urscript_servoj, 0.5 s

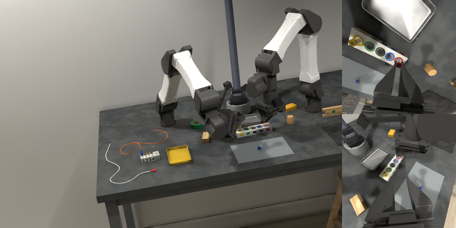R joints 27 38 82 80 39 52, 296 -4 110, -55 59 -60, 62 76 18, 32. L joints 46 1 122 60 89 78, 199 94 45, -3 2 -100, -54 84 3, 12. Camera 2055 -21 923, -91 -12 -40, -7 99 -14
servoj([0.4791, 0.6550, 1.4254, 1.4041, 0.6870, 0.9065]) # right
rq_move(146) # right
servoj([0.7950, 0.0122, 2.1233, 1.0418, 1.5579, 1.3694]) # left
rq_move(213) # left

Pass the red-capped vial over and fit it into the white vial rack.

servoj([0.7950, 0.0110, 2.1131, 1.0596, 1.5579, 1.3693]) # left
rq_move(162) # left
